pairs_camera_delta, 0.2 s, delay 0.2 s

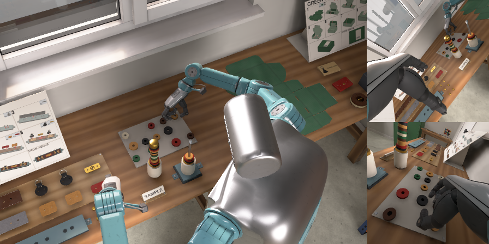R -31 -12 1859, 9 83 56, -93 26 -25, 22, tips 16 21 107, 17 72 108, 7 44 74. L -201 236 1306, -5 59 81, 22 79 -57, 96, tips 15 12 123, 21 -106 124, 4 -106 125. Base. Camera 1558, 4 -59 -81

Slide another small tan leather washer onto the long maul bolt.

R: position x=-8 y=-15 z=+64 rotation rx=+0.2 ry=+2.8 rz=+3.8 grip=-1 thumb thumb_x=+0 thumb_y=+1 thumb_z=+0 index index_x=+0 index_y=+0 index_z=+0 middle middle_x=+0 middle_y=+0 middle_z=+0 | L: position x=+0 y=+0 z=+0 | base forward=+0 left=+0 turn_left=+0.0
